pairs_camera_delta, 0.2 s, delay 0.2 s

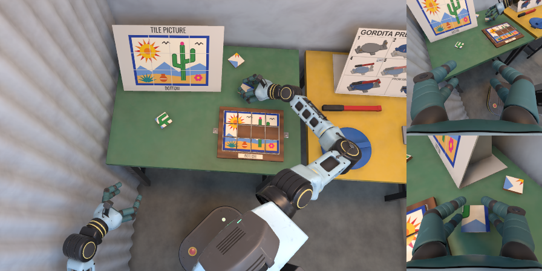R 175 -202 1431, -69 -21 69, 50 -83 25, 24, tips 19 -21 129, 19 19 129, -19 35 131, -19 -31 131. L -243 192 1092, 42 -51 75, 86 49 -14, 61, tips 19 39 131, 19 -38 131, -19 -39 131, -19 39 131. Base. Camera 1368, 0 -29 -96

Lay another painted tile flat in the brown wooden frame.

R: position x=+50 y=+77 z=-43 rotation rx=+0.7 ry=+7.5 rz=+28.5 grip=+1 thumb thumb_x=+0 thumb_y=+0 thumb_z=+0 index index_x=+0 index_y=+0 index_z=+0 middle middle_x=+0 middle_y=-8 middle_z=-1 ring ring_x=+0 ring_y=+8 ring_z=-2 | L: position x=+0 y=+0 z=+0 rotation rx=+0.0 ry=+0.0 rz=-0.1 grip=+1 thumb thumb_x=+0 thumb_y=+0 thumb_z=+0 index index_x=+0 index_y=+0 index_z=+0 middle middle_x=+0 middle_y=-1 middle_z=+0 ring ring_x=+0 ring_y=+0 ring_z=+0 | base forward=+0 left=+0 turn_left=+0.0
